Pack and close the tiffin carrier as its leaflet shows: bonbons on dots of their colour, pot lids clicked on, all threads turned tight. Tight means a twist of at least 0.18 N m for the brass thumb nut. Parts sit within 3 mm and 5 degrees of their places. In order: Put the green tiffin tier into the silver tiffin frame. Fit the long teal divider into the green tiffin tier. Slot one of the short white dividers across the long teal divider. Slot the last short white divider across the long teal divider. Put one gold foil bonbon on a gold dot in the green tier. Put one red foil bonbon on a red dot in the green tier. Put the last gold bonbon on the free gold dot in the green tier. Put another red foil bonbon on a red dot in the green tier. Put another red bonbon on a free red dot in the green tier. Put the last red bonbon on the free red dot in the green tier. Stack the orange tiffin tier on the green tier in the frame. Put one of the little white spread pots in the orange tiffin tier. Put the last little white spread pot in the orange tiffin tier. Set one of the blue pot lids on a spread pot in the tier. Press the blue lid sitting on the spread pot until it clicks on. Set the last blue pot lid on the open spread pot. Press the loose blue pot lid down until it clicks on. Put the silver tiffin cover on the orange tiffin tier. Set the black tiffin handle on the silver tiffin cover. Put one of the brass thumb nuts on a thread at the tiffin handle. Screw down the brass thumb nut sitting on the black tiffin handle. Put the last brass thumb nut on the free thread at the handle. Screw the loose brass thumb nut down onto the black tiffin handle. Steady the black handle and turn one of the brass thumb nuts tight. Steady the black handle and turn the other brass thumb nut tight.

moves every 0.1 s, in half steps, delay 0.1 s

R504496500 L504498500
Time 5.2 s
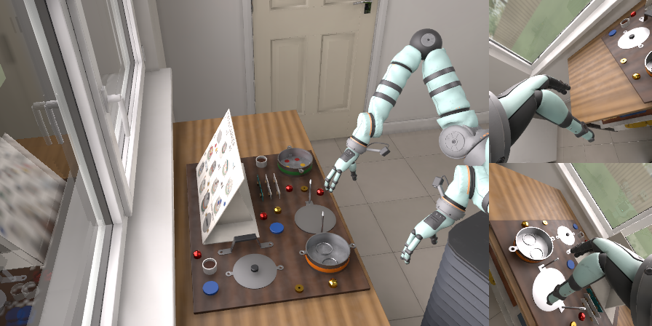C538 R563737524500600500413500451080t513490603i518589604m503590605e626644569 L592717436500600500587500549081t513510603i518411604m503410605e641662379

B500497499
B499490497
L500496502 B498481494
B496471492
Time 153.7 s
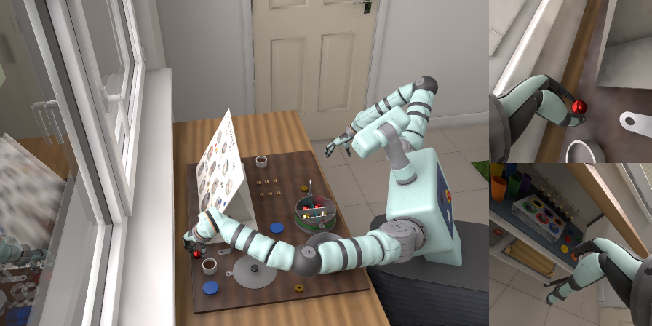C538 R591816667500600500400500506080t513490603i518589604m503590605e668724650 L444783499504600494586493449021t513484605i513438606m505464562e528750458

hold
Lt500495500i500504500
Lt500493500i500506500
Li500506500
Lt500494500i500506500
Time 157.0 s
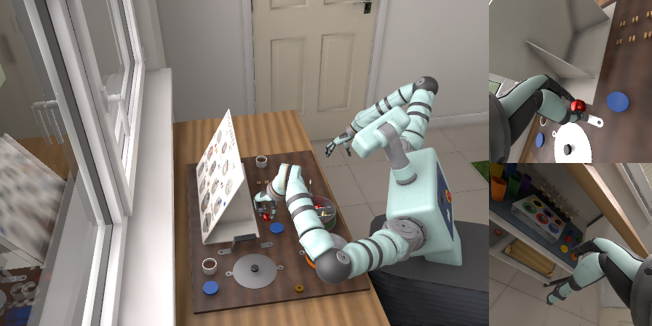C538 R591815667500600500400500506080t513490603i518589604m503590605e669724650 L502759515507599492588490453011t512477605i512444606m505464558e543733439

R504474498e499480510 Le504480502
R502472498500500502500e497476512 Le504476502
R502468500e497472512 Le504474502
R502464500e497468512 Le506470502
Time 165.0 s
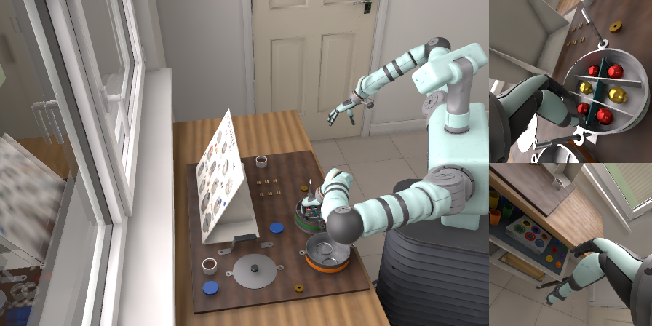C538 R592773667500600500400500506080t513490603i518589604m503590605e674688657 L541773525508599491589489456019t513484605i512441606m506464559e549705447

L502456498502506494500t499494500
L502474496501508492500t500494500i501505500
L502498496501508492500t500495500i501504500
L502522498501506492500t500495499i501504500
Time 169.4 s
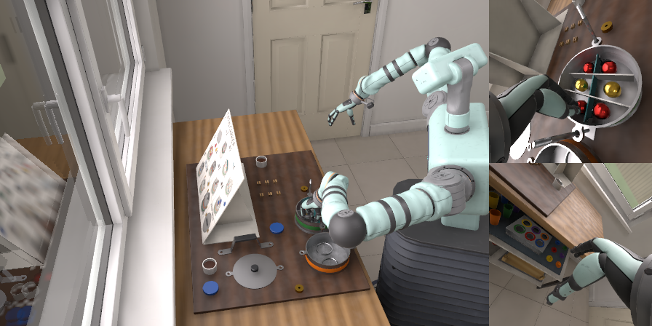C538 R592773667500600500400500506080t513490603i518589604m503590605e674688657 L542778524515598491585483450000t512468605i515459605m506463562e550707445

L500502498t501497499
L500500500i500498500
L500500502
Lt501495499i500499500
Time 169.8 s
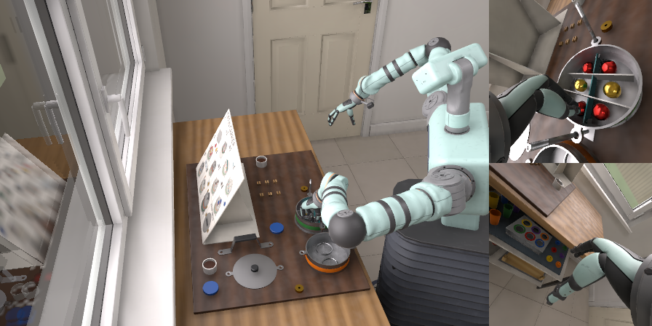C538 R592773667500600500400500506080t513490603i518589604m503590605e674688657 L542778524515598491585483450000t512468605i515459605m506463562e550707445

L498498500
L498498500
L500498502
L500498502
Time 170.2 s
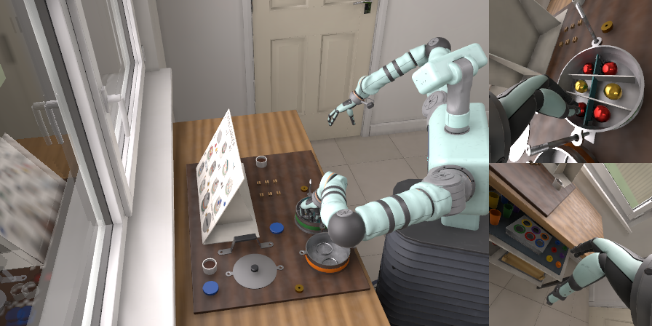C538 R592773667500600500400500506080t513490603i518589604m503590605e674688657 L541778525515598491585483450000t512468605i515459605m506463562e549707446

L500492500
L500484498
L502472498
L502464498
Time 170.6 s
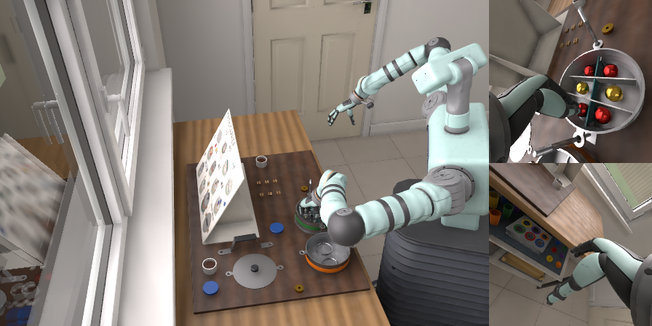C538 R592773667500600500400500506080t513490603i518589604m503590605e674688657 L541776525515598491585483450000t512468605i515459605m506463562e549706446

L502476498
L502490498
hold
hold
hold
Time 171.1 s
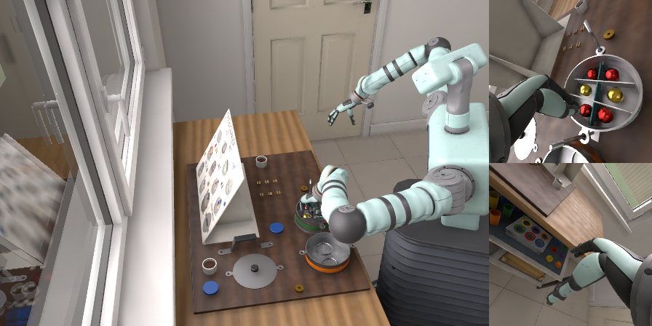C538 R592773668500600500400500506080t513490603i518589604m503590605e674688657 L541772525515598491585483450000t512468605i515459605m506463562e550703445

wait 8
L504510496
L506522494
L506522494
L504518496
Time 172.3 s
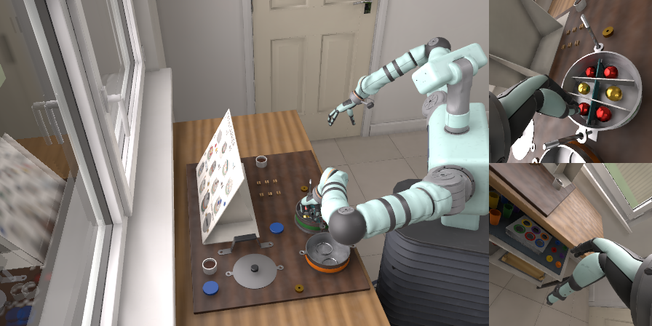C538 R592773667500600500400500506080t513490603i518589604m503590605e674688657 L542776525515598491585483450000t512467605i515458605m506463562e550706445

L502510498
L502506498
L500504500t500497499
Li500499500
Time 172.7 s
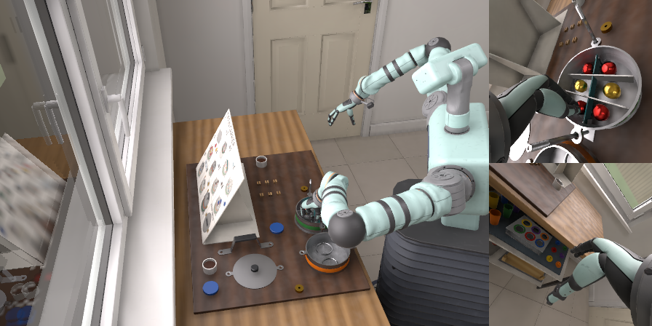C538 R592773667500600500400500506080t513490603i518589604m503590605e674688657 L542778525515599491585483450000t512468605i515459605m506463562e549707445

L498502500i500498500
L498500500i500499500
hold
L500498500t501492498i501504498m500500499
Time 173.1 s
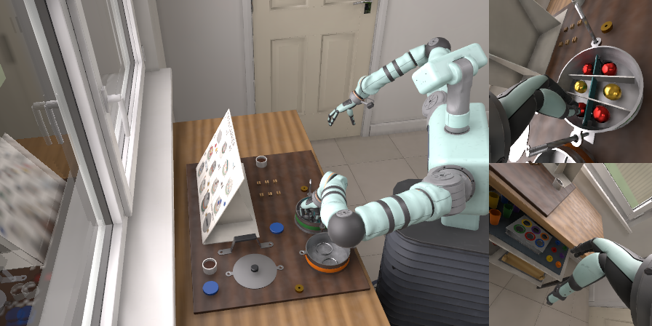C538 R592773667500600500400500506080t513490603i518589604m503590605e674688657 L541778525515598491585483450000t512469605i515459605m506463562e549707446

L498492500m500500498
L500482498t501495499i499498500
L502472498i499498501m500500499
L502466498m500500501
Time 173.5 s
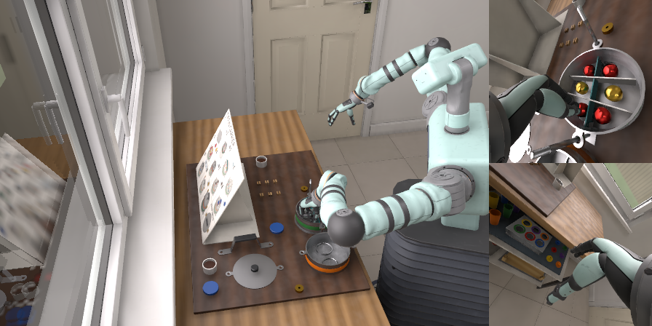C538 R592773668500600500400500506080t513490603i518589604m503590605e674688657 L541777525515598491585483450000t512468605i515461604m506463560e549707446

L502476498
Lt501493498i500505498
L500496498t501493498m500500499
Li501505498m500500497
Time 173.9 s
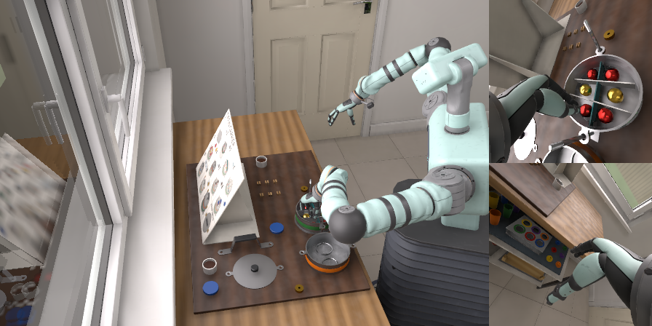C538 R592773667500600500400500506080t513490603i518589604m503590605e674688657 L541772525515599491585483450000t512466605i514457605m506463561e549704445

L502498498500498502500
L504502496499492510500t501498499i501500500m500500499
L504506494495488516500t501506500i499492501m500500502
L503508492494484523500t501512499i499487500m500500504
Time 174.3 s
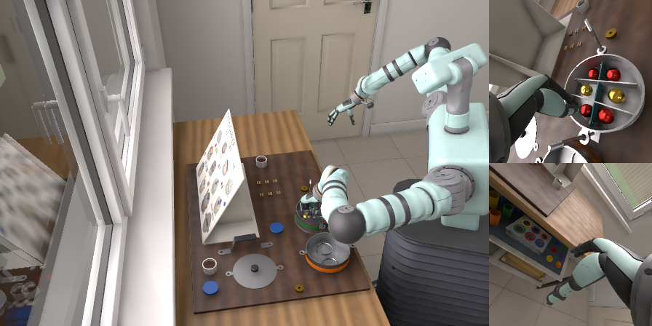C538 R592773667500600500400500506080t513490603i518589604m503590605e674688657 L541773525512599491586485452000t512466605i514457605m506463559e549704446

L501508492494482525500t501511500i498488500
L502510494495486518500i499493500
L502510496497490512500i499497500
L502510498499496508500t500501500
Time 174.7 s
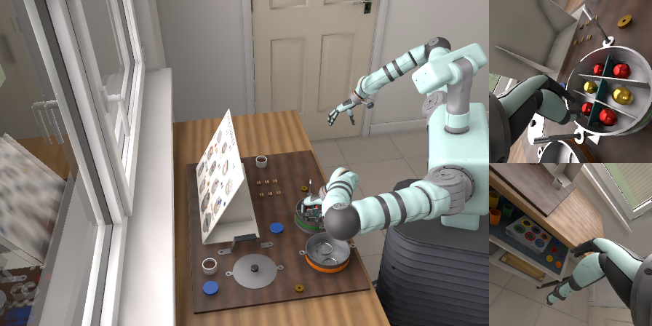C538 R592773668500600500400500506080t513490603i518589604m503590605e674688657 L541775524498599488593497463009t513476604i513445606m506463562e547706451

L502512498
L502510498
L502506498
L500502498
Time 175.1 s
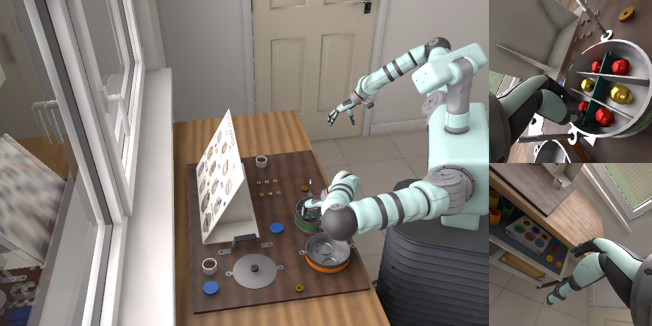C538 R592773667500600500400500506080t513490603i518589604m503590605e674688657 L541778524494599487594500465011t513477604i513444606m506463563e547709453

L500500500
L498498500
L498498500
L498498502
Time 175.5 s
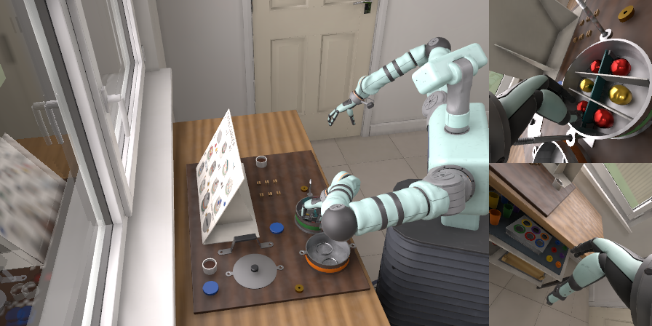C538 R592773668500600500400500506080t513490603i518589604m503590605e674688657 L540779524495599487593500465011t512477604i513444606m506463563e547709453

hold
hold
hold
L502488498
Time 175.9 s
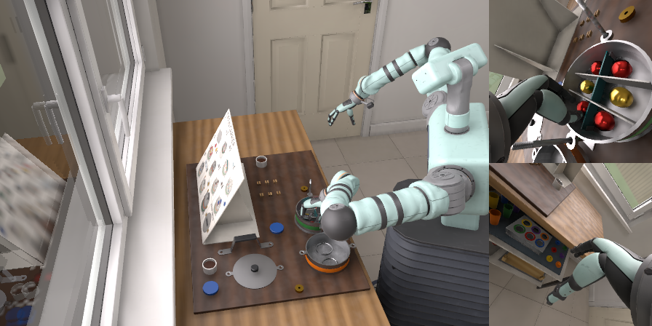C538 R592773668500600500400500506080t513490603i518589604m503590605e674688657 L540779525495599487594500465011t512477604i513444606m506463563e546709454

L502480498
L504474500502504500500
L510472503504510498500
L519480507506522496500e507486485
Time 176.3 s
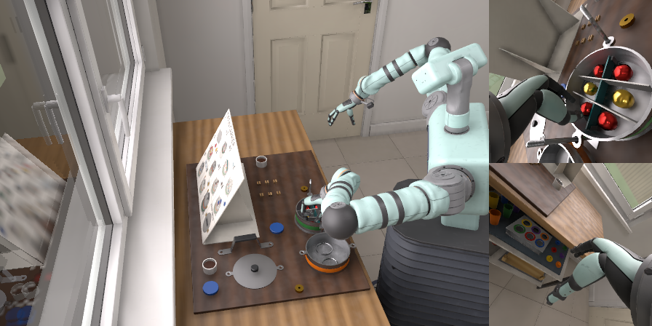C538 R592773668500600500400500506080t513490603i518589604m503590605e674688657 L540775525495599488593500462011t512477604i513444606m506463563e547707453

L527490512506530496500
L529496512508534495500
L529498514510536493500
L529498514508534493500
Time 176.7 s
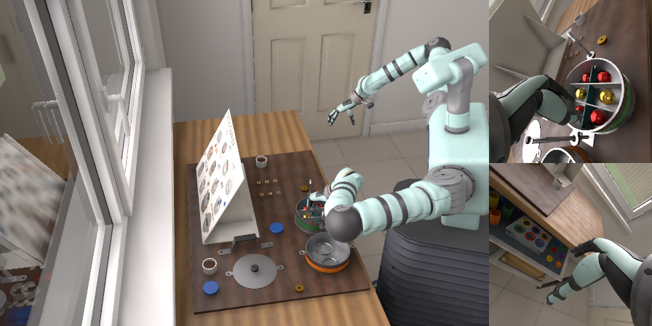C538 R592773668500600500400500506080t513490603i518589604m503590605e674688657 L546773528496600494582499442011t512477604i513444606m506463563e548706449

L529500512508534493500
L525502510508530495500
L519506509506522496500
L510512503504512498500
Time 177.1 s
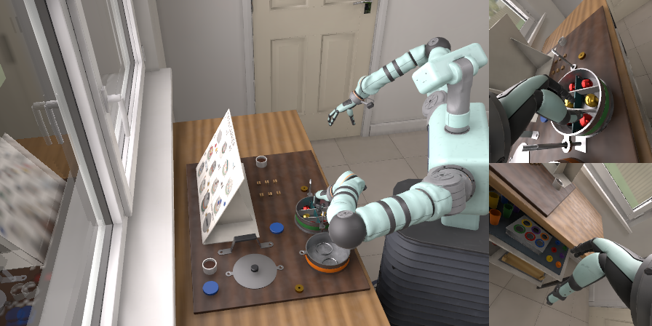C538 R592773667500600500400500506080t513490603i518589604m503590605e674688657 L552774532500600499565500424011t512477604i513444606m506463563e550708444

L504516500
L502516498
L502512498
L502504500
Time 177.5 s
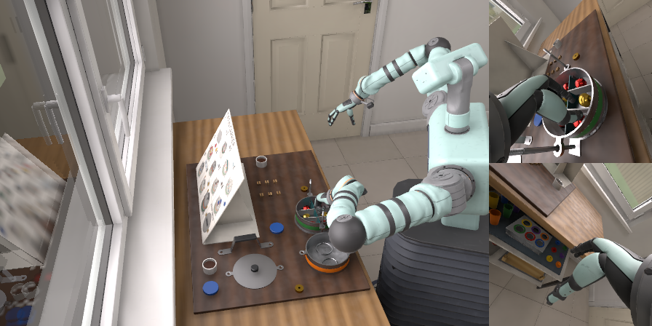C538 R592773667500600500400500506080t513490603i518589604m503590605e674688657 L552778532500600500563500423011t512477604i513444606m506463563e550710444

hold
L500498502
L500498504
hold
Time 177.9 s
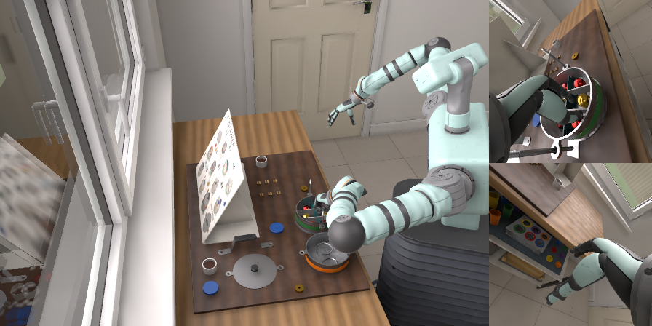C538 R592773667500600500400500506080t513490603i518589604m503590605e674688657 L552778533500600500563500423011t512477604i513444606m506463563e550711445

L502496502
hold
hold
hold
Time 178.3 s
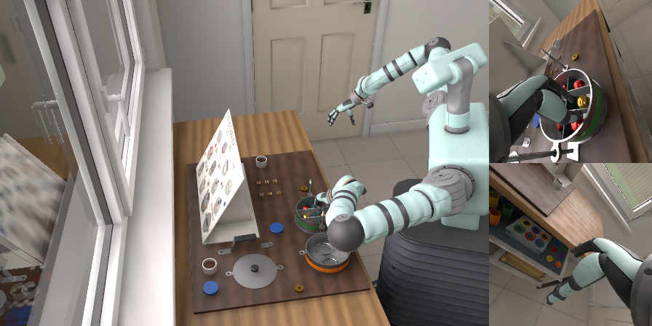C538 R592773667500600500400500506080t513490603i518589604m503590605e674688657 L552778533500600500563500423011t512477604i513444606m506463563e549711446

hold
L502490498
L502482498t500502500i500498500
L500472498t500508500i500492500
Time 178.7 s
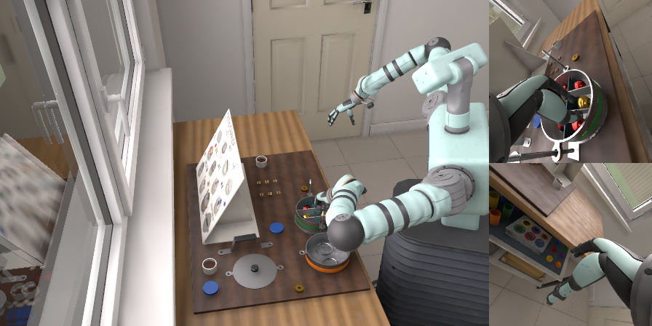C538 R592773667500600500400500506080t513490603i518589604m503590605e674688657 L552777533500600500563500423011t512477604i513444606m506463563e549711446

L498466502502502500500t500513500i500487500
L496476506506502500500t500517500i500483500
L493488509508502499500t500519500i500482500
L491496509508502499500t500517500i500484500
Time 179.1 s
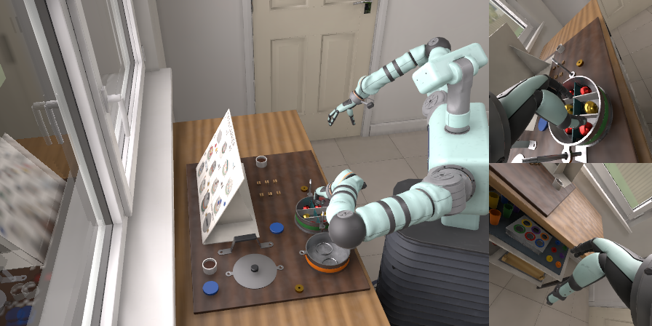C538 R592773668500600500400500506080t513490603i518589604m503590605e674688657 L552772535500600503563502422032t512491605i513430606m506463563e550707445

L491498511508502501500
L491496511508504501500
L491496509508504499500
L491496511508502501500e498500500
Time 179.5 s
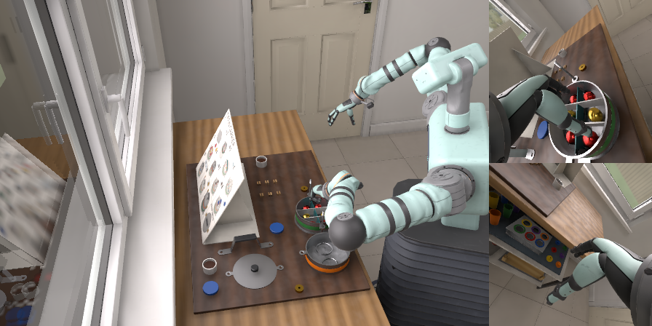C538 R592773667500600500400500506080t513490603i518589604m503590605e674688657 L549772537500600508561506421053t512505605i512416606m506463563e550709444

L493496511508502501500
L493496511510502499500
L491496509510502499500
L491496509508504501500
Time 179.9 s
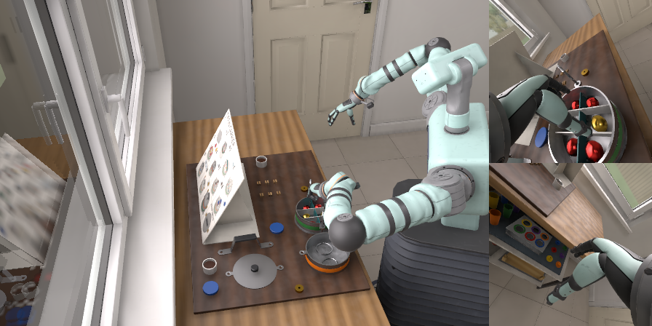C538 R592773668500600500400500506080t513490603i518589604m503590605e674688657 L547771540501599515560511421053t512505605i512416606m506463563e550709444

L491496511508504501500
L493498511508502501500
L491498511508502501500
L491496511510502501500
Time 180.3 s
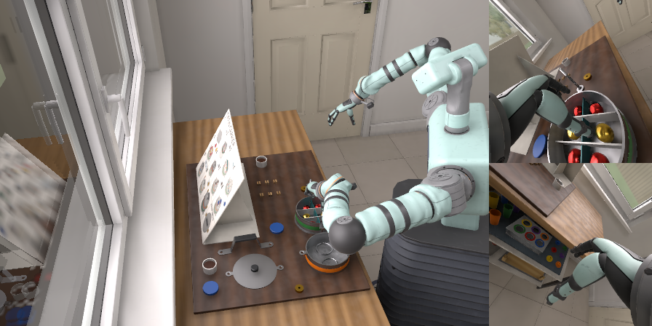C538 R592773667500600500400500506080t513490603i518589604m503590605e674688657 L544771544500598521557517420053t512505605i512416606m506463563e550712444

L493496511510502499500
L491496509508502499500
L491498509508504501500
L494506506
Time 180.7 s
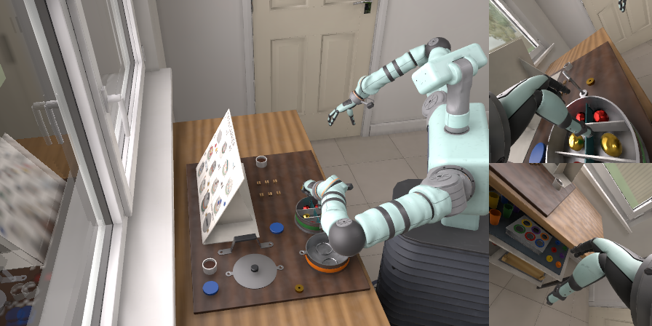C538 R592773667500600500400500506080t513490603i518589604m503590605e674688657 L543771546501596527556522420053t512505605i512416606m506463563e550713444

L496514504504502500500
L500518502
L500522500
L502522498
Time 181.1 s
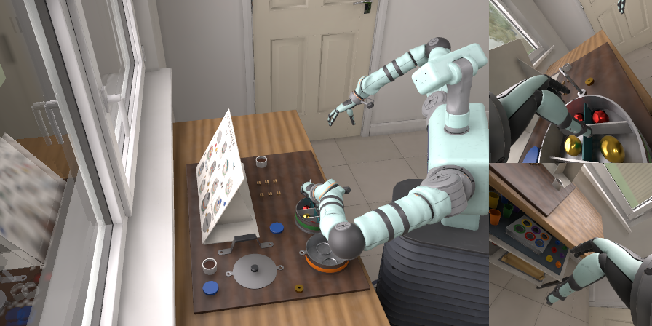C538 R592773667500600500400500506080t513490603i518589604m503590605e674688657 L542775548502596529555523420053t512505605i512416606m506463563e550717445

L502520498
L502516498
L502510498
L500504498
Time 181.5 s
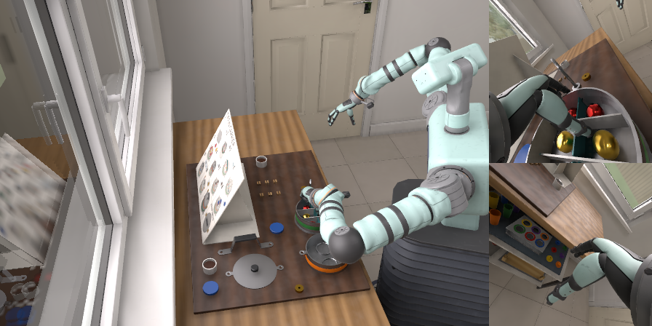C538 R592773667500600500400500506080t513490603i518589604m503590605e674688657 L542779548502596529555524420053t512505605i512416606m506463563e551721445

L500500500
L500498502
hold
hold
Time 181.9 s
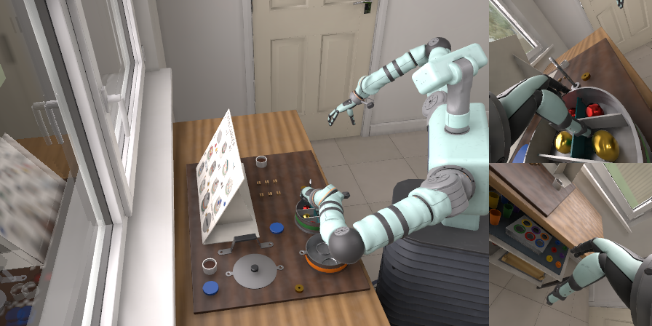C538 R592773667500600500400500506080t513490603i518589604m503590605e674688657 L542780548501596529555524420053t512505605i512416606m506463562e551722445

L502498500m499500500
hold
hold
L502496498
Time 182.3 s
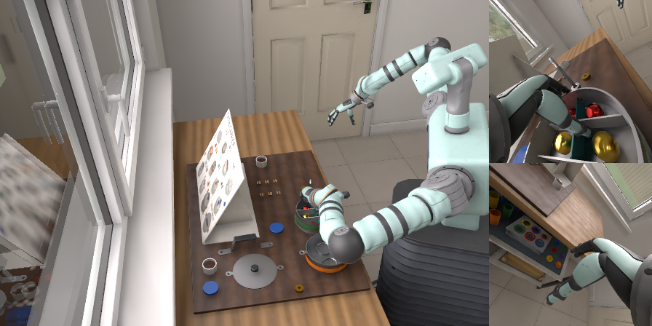C538 R592773667500600500400500506080t513490603i518589604m503590605e674688657 L542780548501596529555524420053t512505605i512416606m505463562e551722446

L502492496
L502484496
L502476496m501500500
L502464498
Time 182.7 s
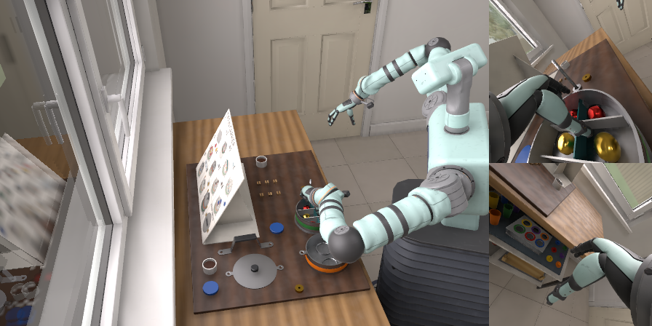C538 R592773667500600500400500506080t513490603i518589604m503590605e674688657 L542777548501596529555524420053t512505605i512416606m505463562e550720445

L502454498
L502448498e496458500
L502450498e498460498
L502468498e498474502
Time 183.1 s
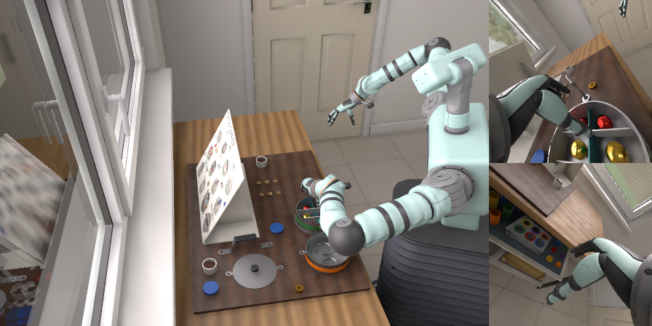C538 R592773667500600500400500506080t513490603i518589604m503590605e674688657 L542768548501596529555524420053t512505605i512416606m506463562e550714445

hold
hold
hold
hold
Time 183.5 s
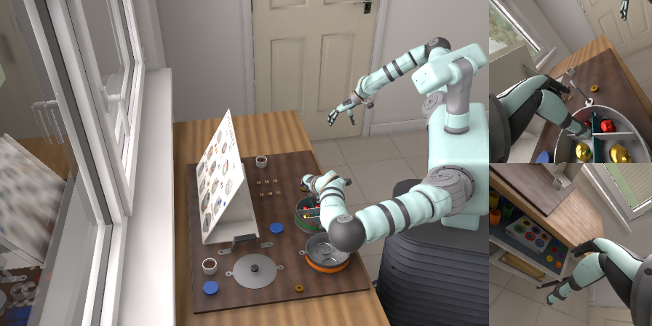C538 R592773667500600500400500506080t513490603i518589604m503590605e674688657 L542766548501596529555524420053t512505605i512416606m506463562e550710444

Lt500501500i501499500m499500504
Lt500502499i502497499m499497518
Lt500504499i504495499m498479536
Lt501505499i504495499m498459537
Lm499451525
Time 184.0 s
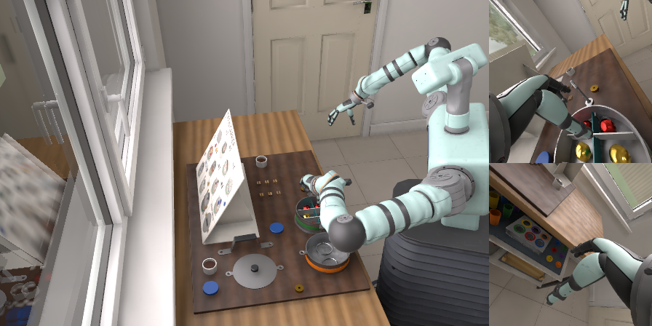C538 R592773667500600500400500506080t513490603i518589604m503590605e674688657 L542766548501596529555524420060t512508604i515415605m504455589e550710444

Lm500465509
Lm500481501
hold
hold
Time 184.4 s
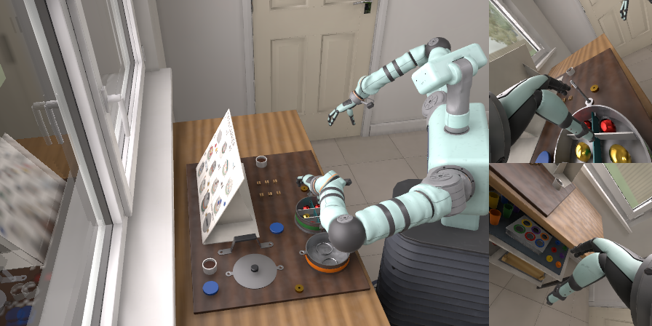C538 R592773667500600500400500506080t513490603i518589604m503590605e674688657 L542766548501596529555524420081t513511603i517412604m503412606e550710444

L501480490t500493502i500503501m500502500
L501462482t500487501i500508501m500509500
L500452476t500485501i500512501m500512500
L500452472t499488500m500511500
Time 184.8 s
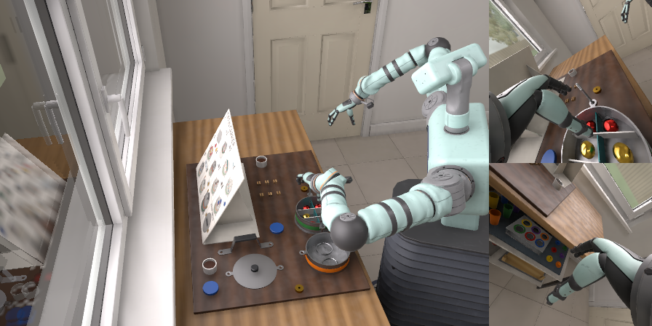C538 R592773667500600500400500506080t513490603i518589604m503590605e674688657 L542761546501596529555524420073t513502605i517418606m503416606e551707442

L499454466498498500500t499490500m500511500
L499458462496498500500t500488500i501506499m500512500
L501464458492498501500t500488500i501509500m500512500
L499470454488498501500t500489500i500510500m500512500
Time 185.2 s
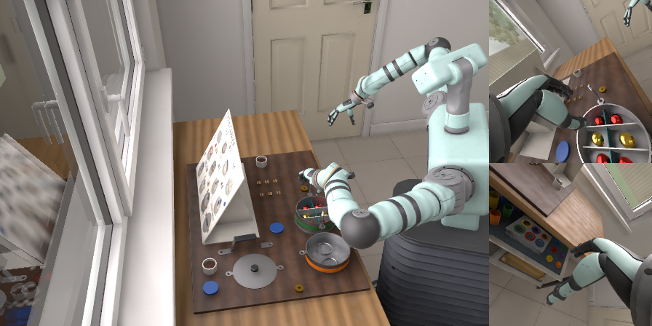C538 R592773667500600500400500506080t513490603i518589604m503590605e674688657 L541752538501596527556522420047t513488605i518427606m503430606e555698436

L498478452486496499500t500491500i500511500m500511500
L498488450484496499500t500497500i500511500m500506500
L498496448484496499500t500497500i500507500m500505500
L498504448484496499500t500498499i500503499m500502499
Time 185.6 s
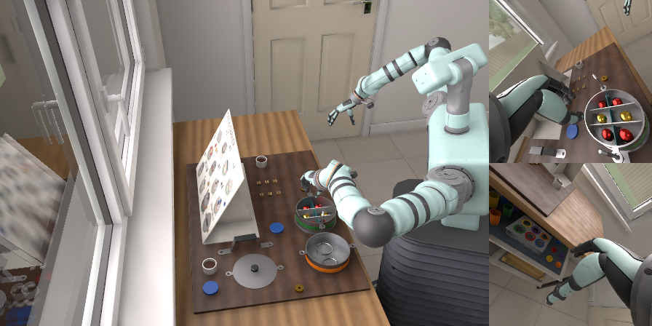C538 R592773667500600500400500506080t513490603i518589604m503590605e674688657 L540749526500599515558512420026t513480605i518441606m503442606e562690429

L498512450484496499500t500495499i500503499m500503499
L498520452484496501500t500499500i500502500m500501500
L499526454486498499500i500501500
L499532458488498499500e509500491
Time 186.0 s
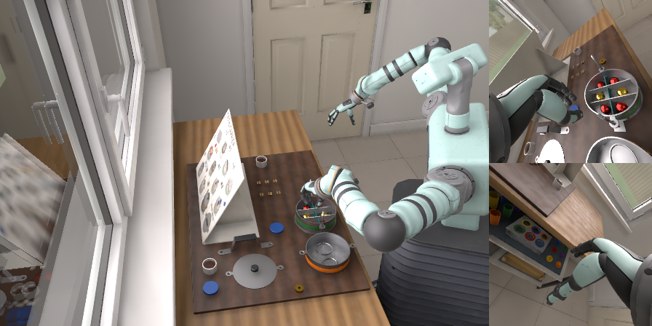C538 R592773667500600500400500506080t513490603i518589604m503590605e674688657 L539752516500600505560504420021t513477604i518443605m503444605e565689425

L499536464492498501500
L500540468
L500544470
L500544474
